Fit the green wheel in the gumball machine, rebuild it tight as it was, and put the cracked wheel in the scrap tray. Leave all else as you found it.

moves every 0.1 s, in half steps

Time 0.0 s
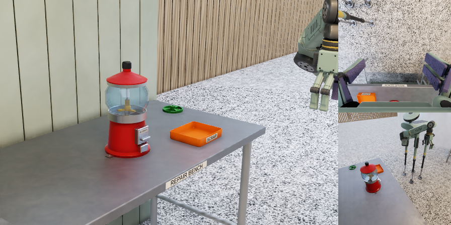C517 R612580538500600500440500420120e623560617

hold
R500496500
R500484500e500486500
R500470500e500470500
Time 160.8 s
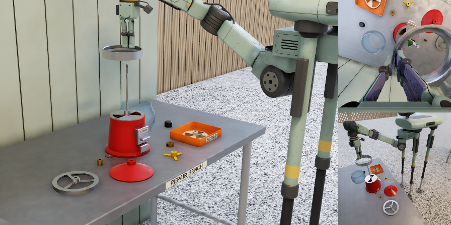C517 R471562663499600501474501403007e550540678

R522558490497486497500
R508570497
R500580500
R498584501
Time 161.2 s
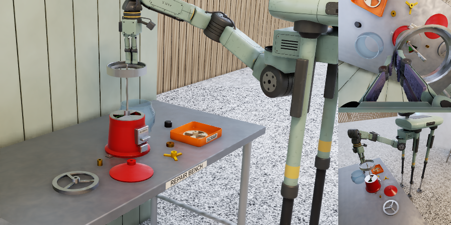C517 R472575662500600501478501403007e553547685

R500590500
R502588499
R500586500
R500586500
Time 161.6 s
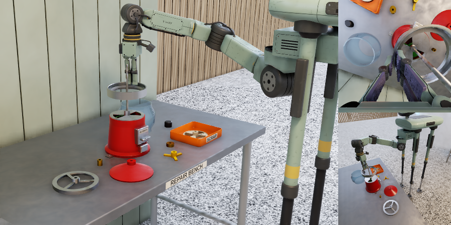C517 R472598662500600501478501403007e555557690

R500578500
R502572499
R500554500
R500538500
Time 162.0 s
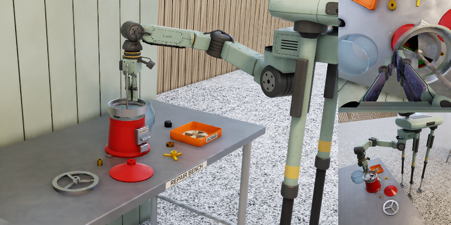C517 R472611662500600500478501403007e556565693

R500516500
hold
hold
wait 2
R500500500
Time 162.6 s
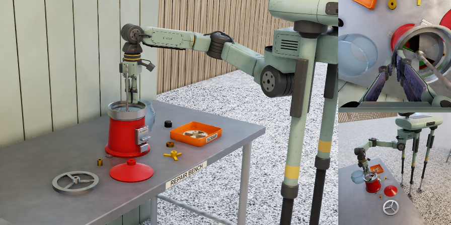C517 R472613662500600500478500403007e556566693

R500504500498500501500
R500506500
R500506500
R500506500
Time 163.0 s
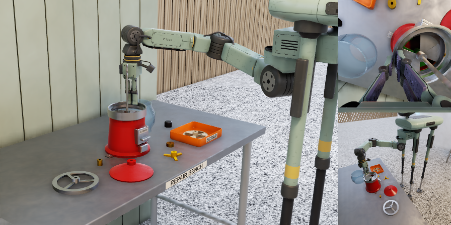C517 R472615662500600500478500403007e556567693

R502508499
R500508500
R500506500
R500506500
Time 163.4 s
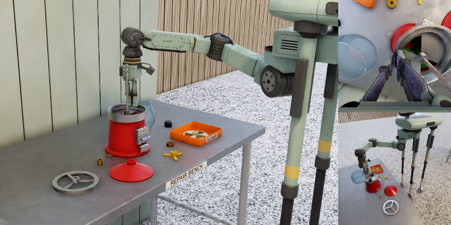C517 R472617662500600500478500403007e556568694

R500506500
R500506500
hold
R500502500
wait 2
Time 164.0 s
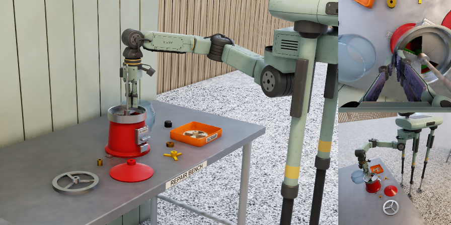C517 R472618662500600499478499403007e557569694

R500500500502500499518
hold
hold
R501496502
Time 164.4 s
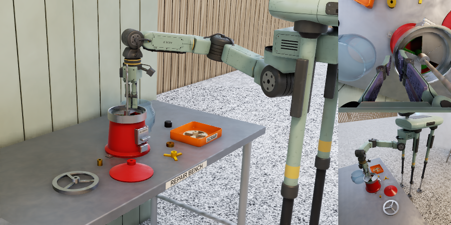C517 R472618662500600500478500403015e556569694

R501478502
R502458499
R506448500501502502500
R517452500501506504504
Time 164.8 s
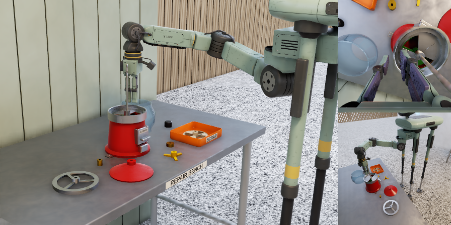C517 R473610662500600500477500403025e557565693

R540462494503518509500
R564478482505530515511
R583494458507540521500
R589510435510548524517
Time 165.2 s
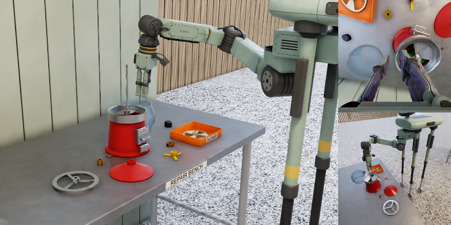C517 R486605658489599506457500410027e570561698

R587526421515552524500
R579540417516554522500
R566560417517554519500
R553574422520554516500e412468455
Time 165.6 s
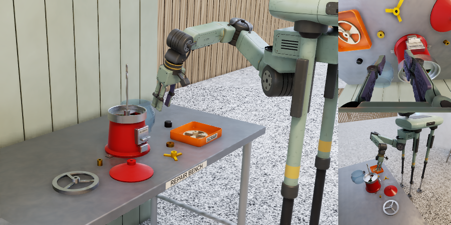C517 R503613641477594526426500433042e572552696

R547582422522554515500
R540580427522552514500
R533570437519544510500
R525556451515536505500
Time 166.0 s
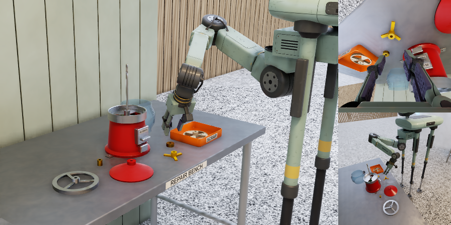C517 R512630625482585549406500465042e544550679

R521542463510526503500
R513528476507518502500
R507514489
hold
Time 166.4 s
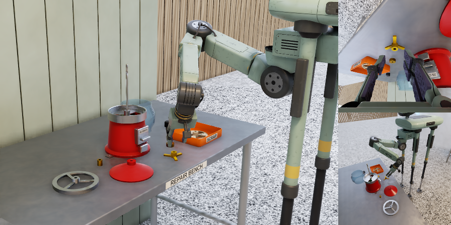C517 R515637620488582556402500479042e533554669

hold
hold
R496518512
R494538525
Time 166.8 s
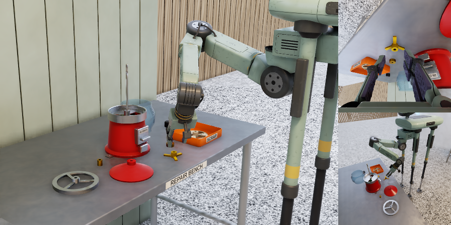C517 R514638620488582556402500479042e533555669

R493552534
R492554537
R494544530
R495530521
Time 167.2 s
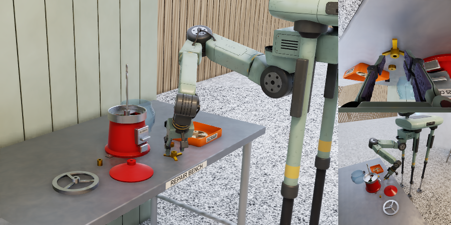C517 R513649628488582556402501479042e534559673

R498516511
hold
hold
R500500500500500500460
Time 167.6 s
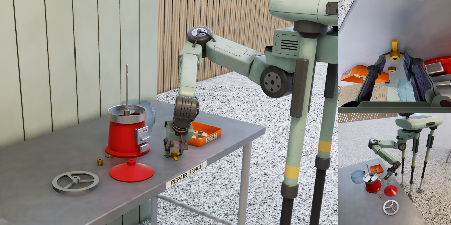C517 R513651629488582556402500479042e535560674

R500500500500500500460
R500500500500500500460
R500500500500500500462
hold
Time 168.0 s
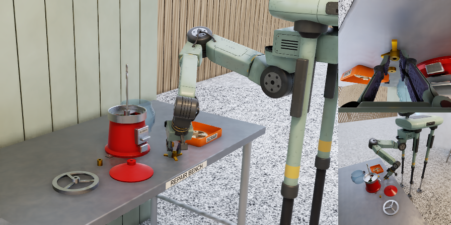C517 R513651629488582556402500479022e535560674

hold
hold
hold
hold
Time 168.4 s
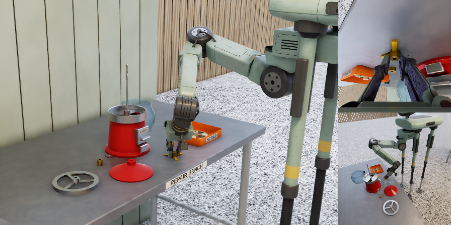C517 R513651629488582556402500479021e535560674

hold
R500480500
R498456501500498500500
R495428504500494500500e530458513
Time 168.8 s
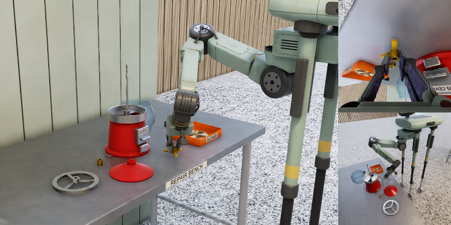C517 R512645629487582556403500477021e536557675

R491406505500490500500e542444517
R484392508500486500500e551436518
R479386512500482500500e559436517
R475384513502480499500e552472528
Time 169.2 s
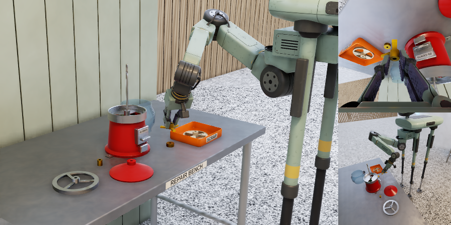C517 R509621631481582553406500466021e548544679

R470384512502478499500e547490530
R465386514500478500500e546482522
R461388516501478502500e544470512
R459388516503478501500e539472508
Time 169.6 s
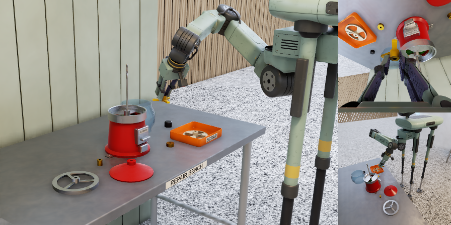C517 R501597634472582549413500451021e558540684

R457388517503476501500e534478505
R453388517500476500500e527482503
R449390518500476500500e517486500
R443404520503476501500
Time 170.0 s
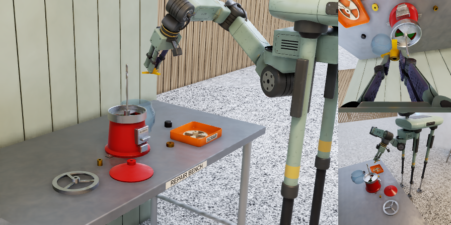C517 R491573638464583543423500436021e564536685

R436416524503476501500
R425442526501476502500
R417468529501478502500
R426500526501484502500
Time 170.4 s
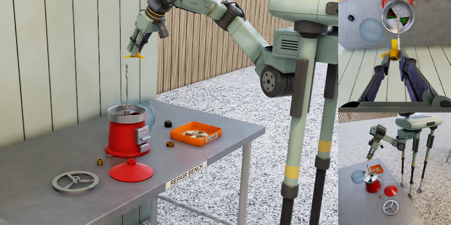C517 R475562644458583537434500424021e562536684

R441520521501488502500
R468530511
R487530505501496502500
R496518501
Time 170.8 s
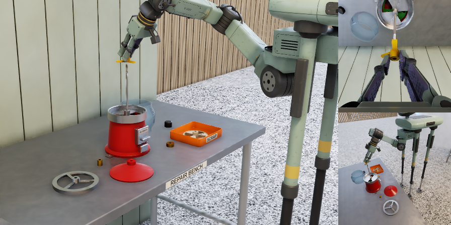C517 R469568646455582536438500422021e560540685

R500506500
hold
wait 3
R502502499
R502504499
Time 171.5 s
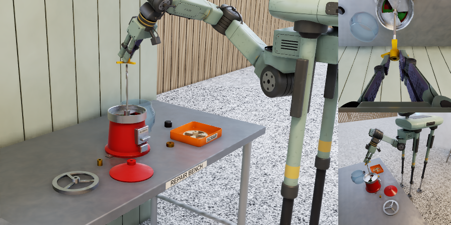C517 R469568646455582536438500422021e560540685

R500506500
R500508500
R500508500
R500508500
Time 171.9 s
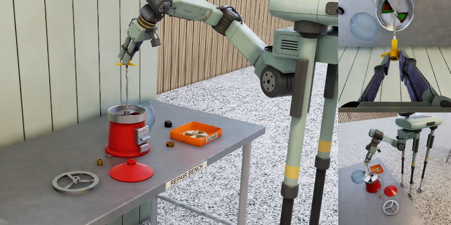C517 R469570646455582536438500421021e560541685

R500508500
hold
hold
hold
